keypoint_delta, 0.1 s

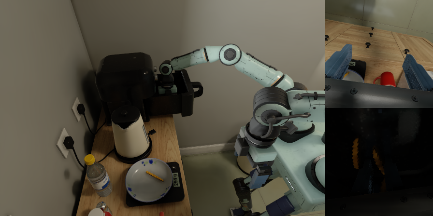R -12 691 822, -2 98 -22, 99 5 13, 23. L 209 495 311, 0 100 0, 9 0 -100, 94. Camera 739, -4 64 76, 100 6 0

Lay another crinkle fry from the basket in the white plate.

R500500500
